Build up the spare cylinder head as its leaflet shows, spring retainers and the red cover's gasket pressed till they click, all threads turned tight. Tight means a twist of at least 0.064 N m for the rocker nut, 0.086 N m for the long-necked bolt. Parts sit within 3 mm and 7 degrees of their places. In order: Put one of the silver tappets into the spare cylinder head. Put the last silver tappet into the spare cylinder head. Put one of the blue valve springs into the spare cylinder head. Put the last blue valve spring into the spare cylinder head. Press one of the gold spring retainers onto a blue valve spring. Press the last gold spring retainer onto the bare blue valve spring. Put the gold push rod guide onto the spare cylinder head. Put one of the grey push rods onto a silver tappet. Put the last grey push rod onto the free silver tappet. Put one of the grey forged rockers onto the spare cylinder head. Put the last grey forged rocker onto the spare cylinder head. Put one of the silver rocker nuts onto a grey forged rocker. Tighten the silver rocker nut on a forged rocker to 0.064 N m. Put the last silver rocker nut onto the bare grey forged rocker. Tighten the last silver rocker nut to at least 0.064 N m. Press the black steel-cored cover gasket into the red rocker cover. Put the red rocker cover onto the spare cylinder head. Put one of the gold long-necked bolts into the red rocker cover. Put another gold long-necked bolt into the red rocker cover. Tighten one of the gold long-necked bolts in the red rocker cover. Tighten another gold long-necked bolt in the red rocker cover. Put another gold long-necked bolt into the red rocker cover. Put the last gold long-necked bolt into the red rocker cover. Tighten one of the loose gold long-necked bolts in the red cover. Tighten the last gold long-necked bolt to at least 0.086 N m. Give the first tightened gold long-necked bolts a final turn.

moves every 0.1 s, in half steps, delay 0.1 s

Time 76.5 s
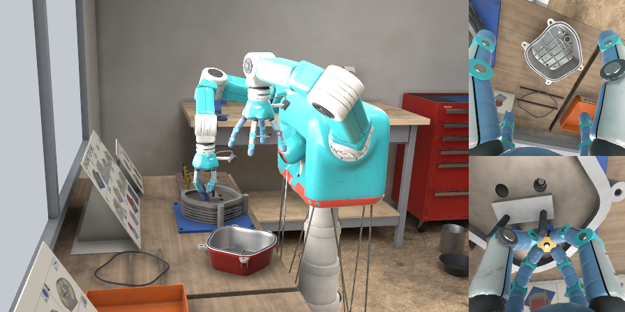C515 R480631642499600498433498425018t500484622i516500622m500516623r484500622e482555711 L519579583500600500597500475126t500573623i573500623m500427623r427500623e557534522

Rt500497500i502500500m500503500r497500500
Rt500497500i503500500m500504500r496500500
Rt500494500i506500500m500506500r495500500
hold
Rt500497501i504500501r497500501
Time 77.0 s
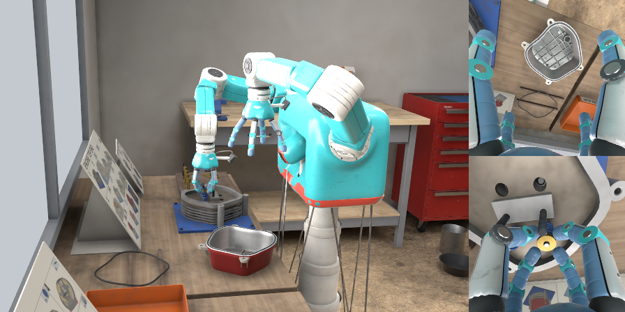C515 R480631642499600498433498425029t500479622i520500622m500521623r479500622e482555711 L519579583500600500597500475126t500573623i573500623m500427623r427500623e557534522

hold
R503492500
R503474500r499500500
R501456507
R495448530500502500500
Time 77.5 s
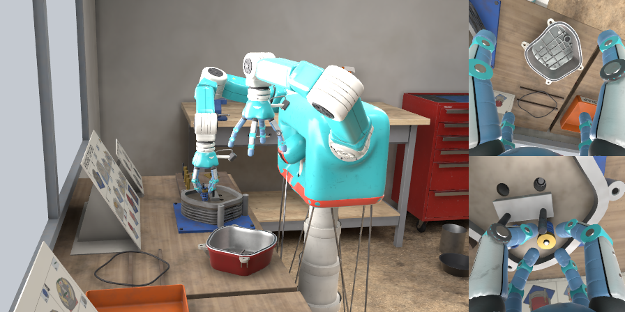C515 R480628642499600498433498425031t500478623i522500623m500522623r478500623e483552712 L519579583500600500597500475126t500573623i573500623m500427623r427500623e557534522

R491450556
R486468580500502500500e506474578
R484490596501502499500t500499500e508484589
R484498602501502499500e511496595
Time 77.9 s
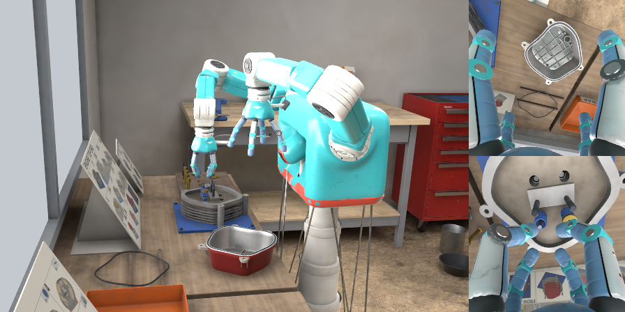C515 R477620656499600498432498426031t500478623i522500623m500522623r477500623e484547728 L519579583500600500597500475126t500573623i573500623m500427623r427500623e557534522

R484500602e517498595
R484498602500502500500
R483498600
R483498600501502499500
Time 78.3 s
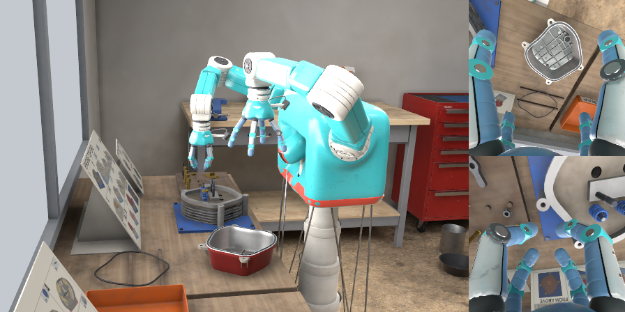C515 R474620678499600498431498427032t500477623i522500623m500522623r477500623e489547750 L519579583500600500597500475126t500573623i573500623m500427623r427500623e557534522

R484498602
R484500602503502500500e544500574
R484504599e546502567
R483512597500502500500e546510564
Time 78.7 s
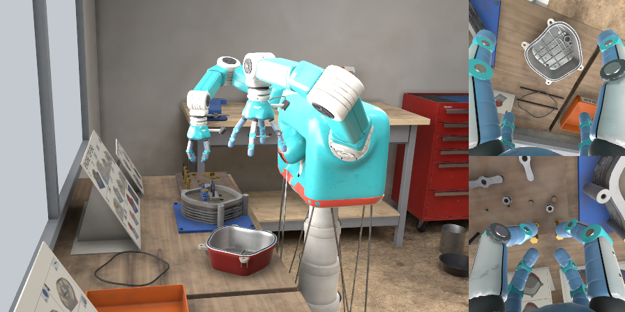C515 R470621701500600499430499428032t500477623i522500623m500522623r477500623e499548767 L519579583500600500597500475126t500573623i573500623m500427623r427500623e557534522

R483520597500504500500e546516562
R484528596e543518553
R484536593e539516543
R484540590501502499500e532514533
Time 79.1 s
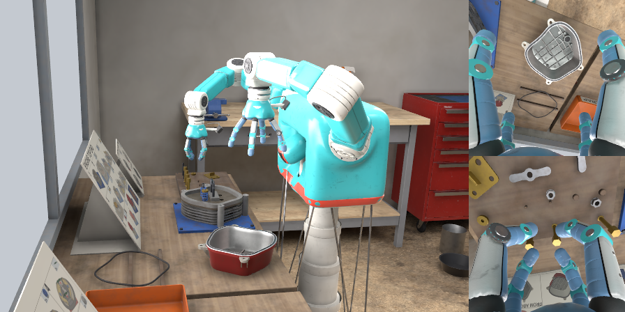C515 R466626722500600499429499430032t500477623i522500623m500522623r477500623e509551778 L519579583500600500597500475126t500573623i573500623m500427623r427500623e557534522

R486542589
R486546589500502500500
R487548585
R491550559501502501500
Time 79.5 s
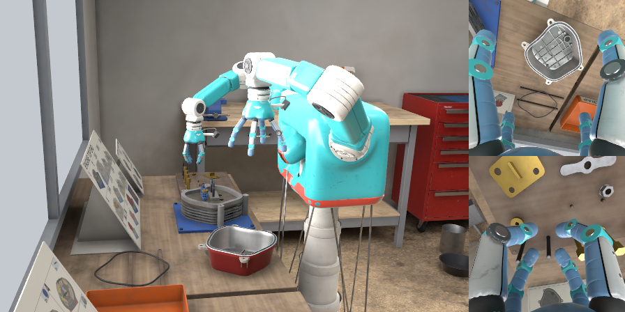C515 R463637742500600499428500431032t500477623i522500623m500522623r477500623e515555784 L519579583500600500597500475126t500573623i573500623m500427623r427500623e557534522

R495548535
R498528516
hold
hold
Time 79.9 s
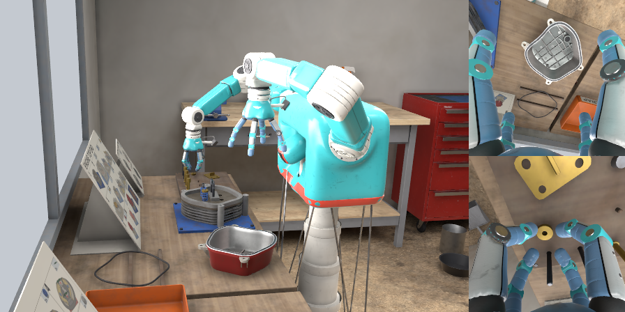C515 R461645749500600500428500431032t500477623i522500623m500522623r477500623e514558785 L519579583500600500597500475126t500573623i573500623m500427623r427500623e557534522

hold
hold
R501502501
R501508501
R500510503
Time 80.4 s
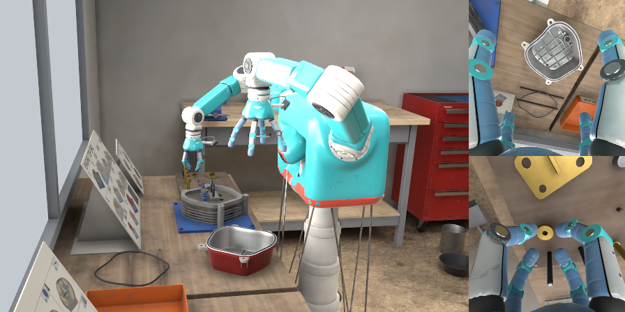C515 R462646749500600500428500431032t500477623i522500623m500522623r477500623e514558785 L519579583500600500597500475126t500573623i573500623m500427623r427500623e557534522

R500508503
R500508500
R500508500
R501508501
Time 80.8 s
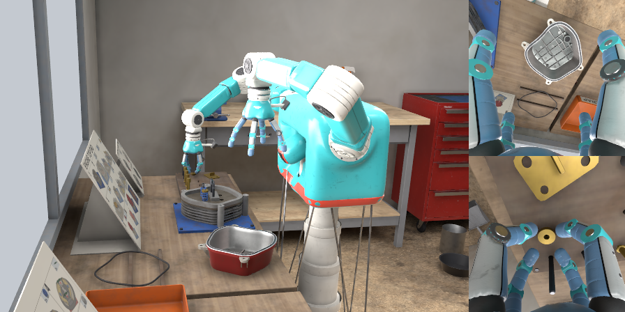C515 R461648749500600500428500431032t500477623i522500623m500522623r477500623e513559784 L519579583500600500597500475126t500573623i573500623m500427623r427500623e557534522

R501508501
R501508499500502500500
R501508499
R501508501500500500500
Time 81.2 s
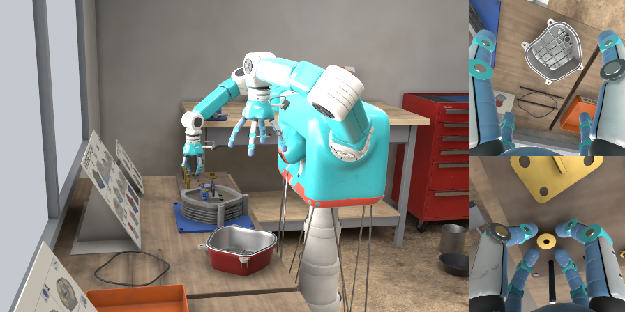C515 R461651749500600500427500432032t500477623i522500623m500522623r477500623e512560784 L519579583500600500597500475126t500573623i573500623m500427623r427500623e557534522

R501498501
hold
hold
hold
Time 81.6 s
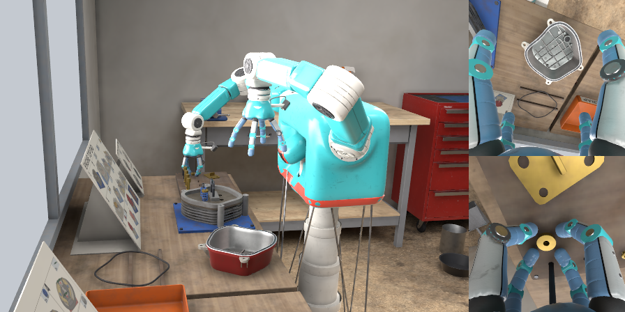C515 R461651749500600500427500431032t500477623i522500623m500522623r478500623e513560784 L519579583500600500597500475126t500573623i573500623m500427623r427500623e557534522

Ri501500500
hold
Rt500503500i497500500m500499501r502500501
Rt500505500i495500500m500496501r504500501
Rt500505500r505500500
Rt500505500i495500500m500494500r506500500
Rt500505500i495500500m500494500r506500500
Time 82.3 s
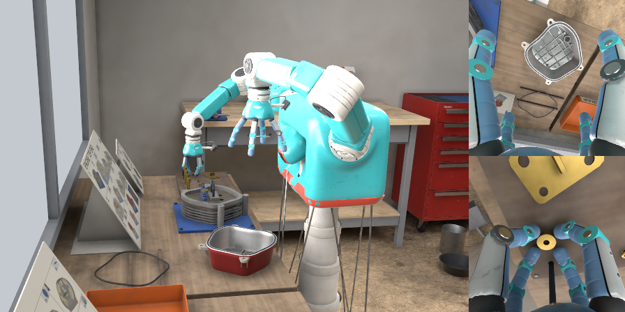C515 R461650749500600500427500431024t500482623i518500623m500520624r481500623e513560784 L519579583500600500597500475126t500573623i573500623m500427623r427500623e557534522

Rt500505500i495500500m500494500r506500500
Rt500506500i494500500m500494500r506500500
Rt500504498i494500497m500493497r506500497
Rt500509494i486500492m500486492r514500492
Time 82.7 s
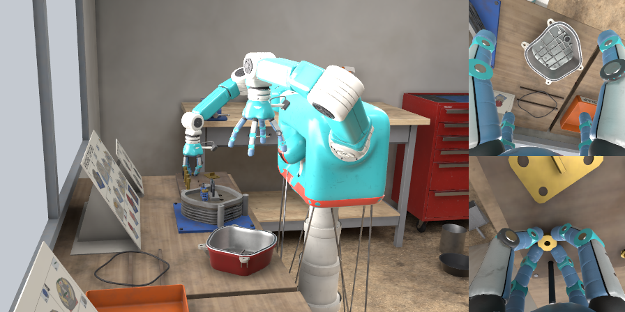C515 R461650749500600500427500431017t500485625i515500624m500516625r485500625e513560784 L519579583500600500597500475126t500573623i573500623m500427623r427500623e557534522

Rt500514491i480500487m500479487r520500487
R501498501
R503478500i481500489m500481489
R500456497500498500500t500513493r519500489
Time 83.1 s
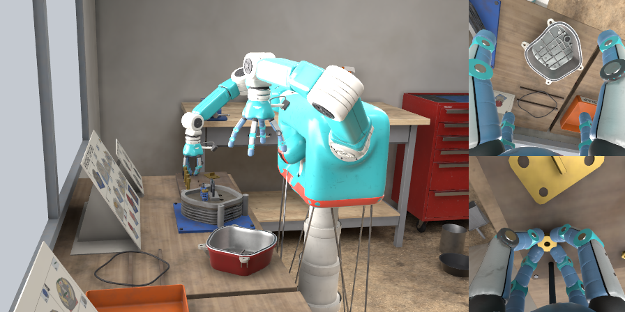C515 R461650750500600500427500431015t500486623i514500623m500514623r486500623e513560784 L519579583500600500597500475126t500573623i573500623m500427623r427500623e557534522

R503442475500496500500
R511438445500496500500
R514446422500494500500
R517458408500494500500
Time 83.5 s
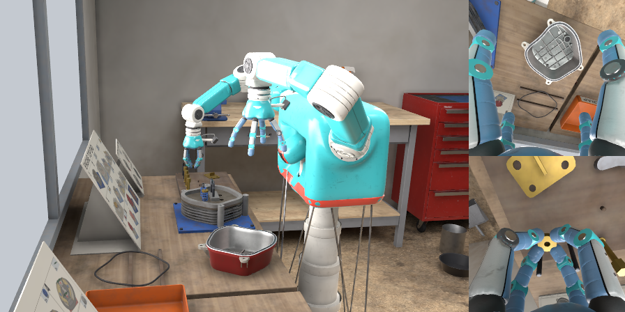C515 R463638741500600500429500430015t500486623i514500623m500514623r486500623e513556783 L519579583500600500597500475126t500573623i573500623m500427623r427500623e557534522

R519464404500494500500e461484463
R519464404500494500500
R517464403500494500500
R519466401500494500500
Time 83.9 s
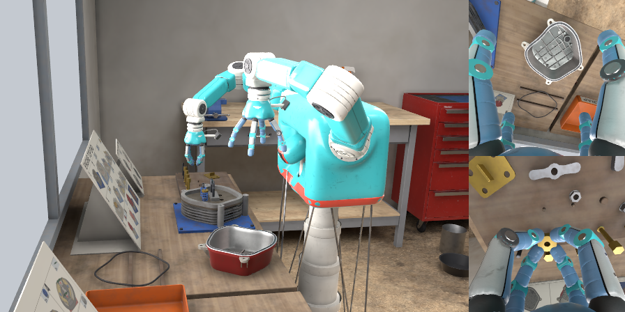C515 R466631720500600500433500426015t500486623i514500623m500514623r486500623e504553774 L519579583500600500597500475126t500573623i573500623m500427623r427500623e557534522

R519466404500494500500
R519466404500494500500
R519470401500494500500e457484430
R519474401499494499500e460482422
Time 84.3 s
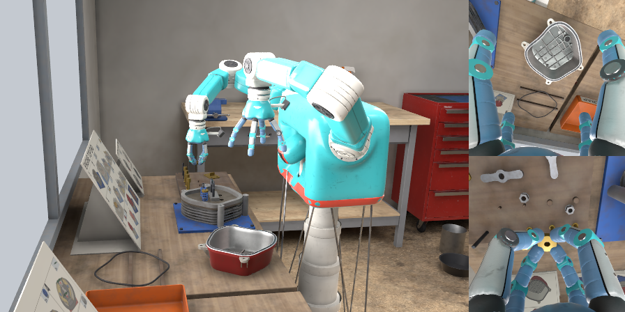C515 R470624698500600500436500423015t500486623i514500623m500514623r486500623e494550760 L519579583500600500597500475126t500573623i573500623m500427623r427500623e557534522

R517478400499494501500
R519484398499494501500
R520488397500494500500
R520494400500494500500
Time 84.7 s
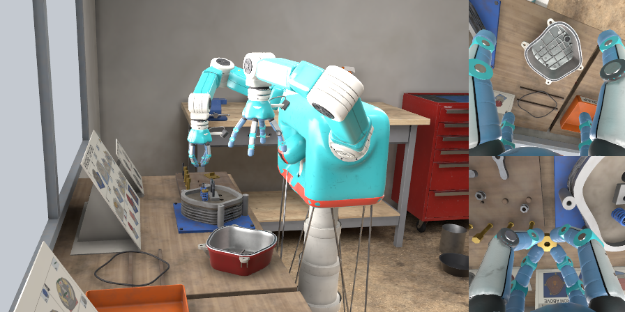C515 R474620676500600500440500420015t500486623i514500623m500514623r486500623e486548741 L519579583500600500597500475126t500573623i573500623m500427623r427500623e557534522

R520500400499494501500e482500406
R518508407499494501500
R512522435
R508536470499498499500
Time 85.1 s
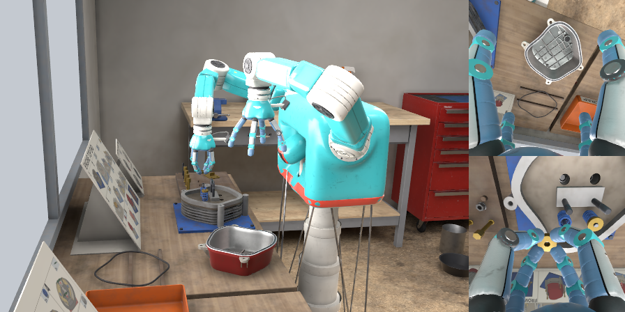C515 R477621655500600500443500418015t500486623i514500623m500514623r486500623e483550723 L519579583500600500597500475126t500573623i573500623m500427623r427500623e557534522

R503528494
R503510500500498500500
hold
hold
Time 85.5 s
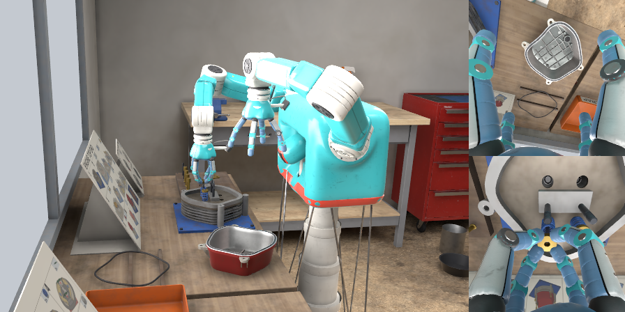C515 R478627653500600500444500417015t500486623i514500623m500514623r486500623e482553721 L519579583500600500597500475126t500573623i573500623m500427623r427500623e557534522

R500498503499500501500
R500500503497500503500
R503506500496500501500
R503508500
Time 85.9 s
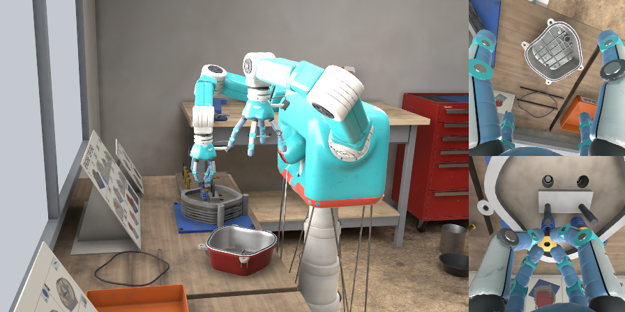C515 R478627653499600499444498417015t500486623i514500623m500514623r486500623e482553722 L519579583500600500597500475126t500573623i573500623m500427623r427500623e557534522

R501508501
R500508500
R501510499
R501510499
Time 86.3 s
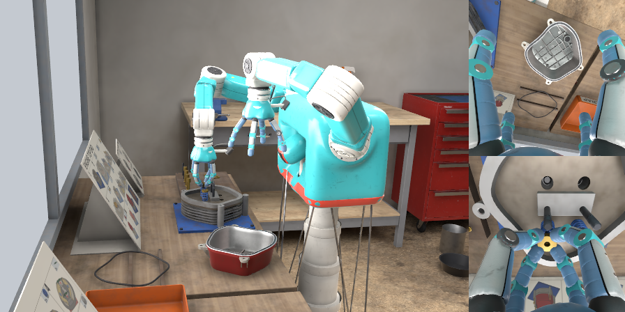C515 R478630653500600498444498417015t500486623i514500623m500514623r486500623e482555722 L519579583500600500597500475126t500573623i573500623m500427623r427500623e557534522

R500508500
R501504501
hold
R500498500
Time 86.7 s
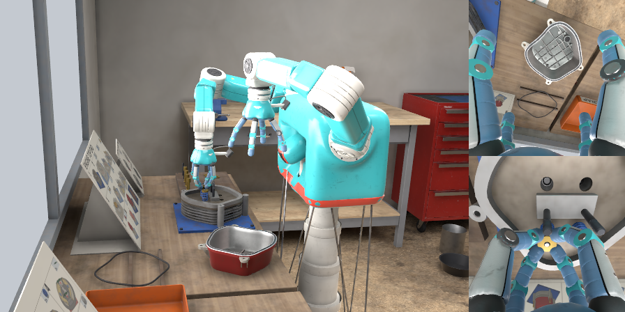C515 R478631653499600498444498417014t500486623i514500623m500514623r486500623e481555722 L519579583500600500597500475126t500573623i573500623m500427623r427500623e557534522

hold
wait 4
R501500501t500516490i477499485m500477485r523499485
R501502501t500525482i466499473m500466472r534499473
R500506500t500529477i462500465m500461464r538500465
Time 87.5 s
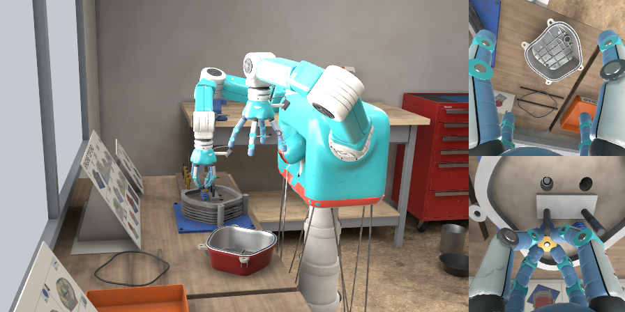C515 R478631653499600498444498417014t500487623i514500623m500514623r486500623e481556722 L519579583500600500597500475126t500573623i573500623m500427623r427500623e557534522

R501508499
R501512499
R500514500
R500518500
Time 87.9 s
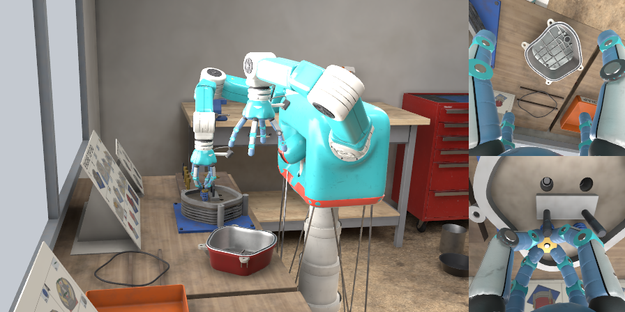C515 R478632653499600498444498417013t500487622i513500622m500514622r487500622e481556722 L519579583500600500597500475126t500573623i573500623m500427623r427500623e557534522

R500522500
hold
hold
R500512500
R500504500
